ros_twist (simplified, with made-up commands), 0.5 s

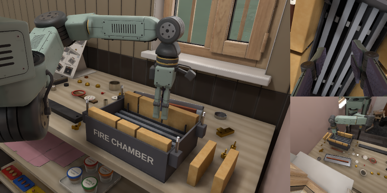R 611 -107 142, 0 0 -100, -93 -36 0, 42. Base. Camera 57 -407 463, 76 51 -41, 57 -82 6

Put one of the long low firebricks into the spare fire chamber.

twist: {linear: {x: -0.025, y: -0.246, z: -0.014}, angular: {x: 0.00, y: -0.01, z: 1.27}}
gripper: {position: 0.042}
cmd_vel: {linear: {x: 0.000, y: 0.000}, angular: {z: 0.000}}
